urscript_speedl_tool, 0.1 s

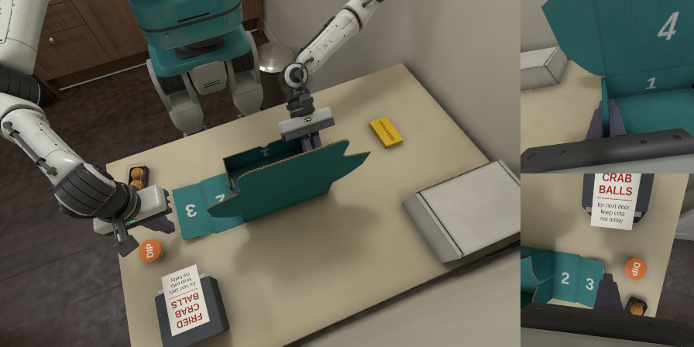R -249 611 165, 11 99 4, -94 12 -33, 0. L 123 644 302, 28 58 -77, -94 0 -34, 9. Camera 1471, -5 90 44, 100 5 0

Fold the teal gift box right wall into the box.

speedl(in_tool([0.002, 0.005, 0.000, -0.04, -0.01, 0.00]), a=5) # right
rq_move(255) # right
speedl(in_tool([0.000, 0.000, 0.000, 0.00, 0.00, 0.00]), a=5) # left
rq_move(255) # left
